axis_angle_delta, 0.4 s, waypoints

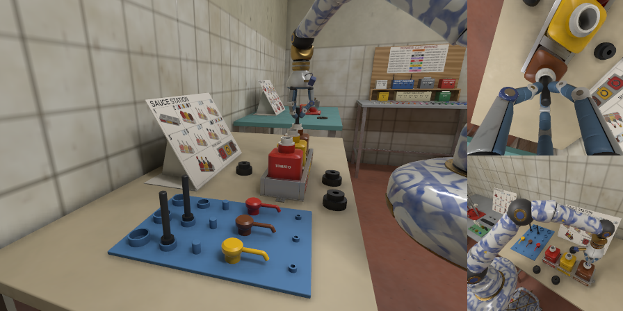R 449 -412 194, 1 0 -100, 100 2 1, 9, tips 0 -12 146, 12 7 147, -10 6 146. Base. Camera 346 524 314, 34 -90 -29, -94 -35 -2

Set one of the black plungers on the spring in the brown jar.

position: 0.0 0.0 0.1; gripper: 1.4; thumb: 0.0 -0.3 0.0; index: 0.1 0.1 0.0; middle: -0.3 0.1 0.0
base: 0.0 0.0 0.0
